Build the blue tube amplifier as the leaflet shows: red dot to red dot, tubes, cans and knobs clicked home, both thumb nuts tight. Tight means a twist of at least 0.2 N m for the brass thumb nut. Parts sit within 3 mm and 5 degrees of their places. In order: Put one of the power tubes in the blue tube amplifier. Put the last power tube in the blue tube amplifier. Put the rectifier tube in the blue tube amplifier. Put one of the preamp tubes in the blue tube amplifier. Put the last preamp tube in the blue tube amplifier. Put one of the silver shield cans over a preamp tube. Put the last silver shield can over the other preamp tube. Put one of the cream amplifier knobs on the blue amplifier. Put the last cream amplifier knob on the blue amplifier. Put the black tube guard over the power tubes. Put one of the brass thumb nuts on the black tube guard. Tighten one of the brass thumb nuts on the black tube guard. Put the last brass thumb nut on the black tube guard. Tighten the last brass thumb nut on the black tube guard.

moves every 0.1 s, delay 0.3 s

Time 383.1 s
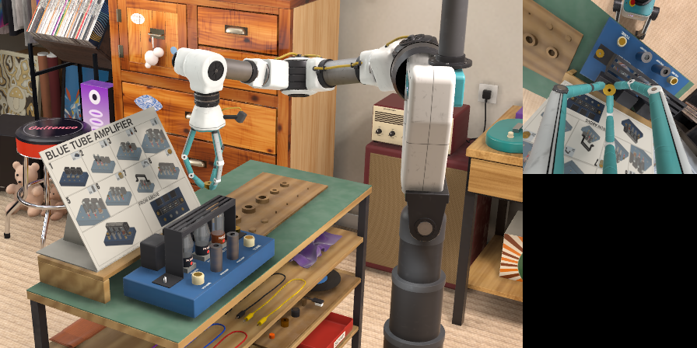C521 R469691724500600500457500410019t500483699i514508699m487508699e522638788

R483494445499490501500
R490506465500492501500
R496510484
hold
hold
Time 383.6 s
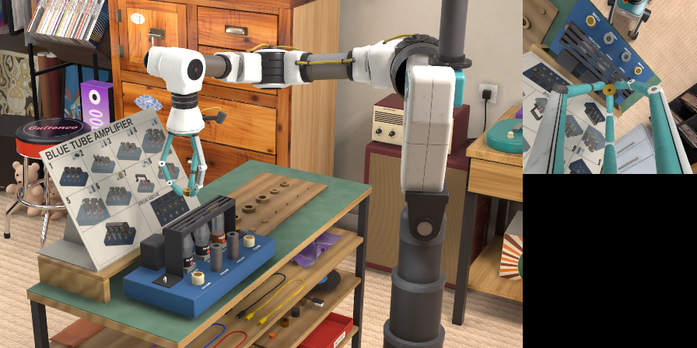C521 R459685697500600500472500404019t500483699i514508699m486507700e508630768

hold
hold
hold
hold
R501500499
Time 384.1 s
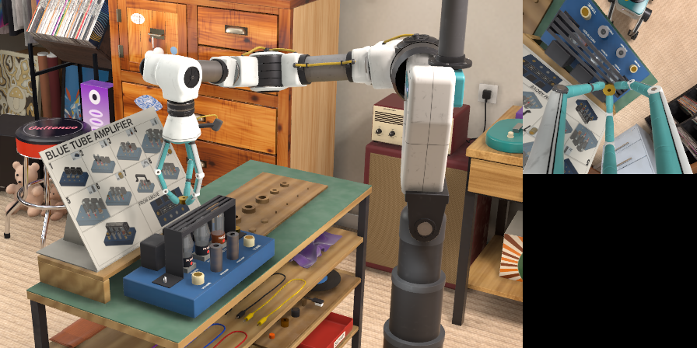C521 R459687694500600500475500403019t500483699i513508699m486507700e508631767

hold
hold
Ri486488494m516488493
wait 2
B501505500
B505516500
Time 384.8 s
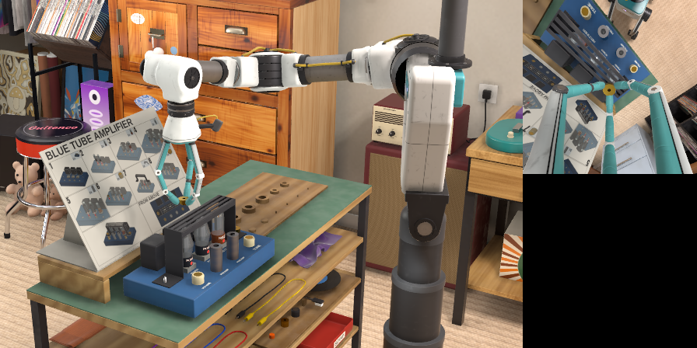C521 R459687695500600500475500403019t500483699i514507699m487507700e508631767

B510531499
B514542499
B514545499
B511537500
B507521500
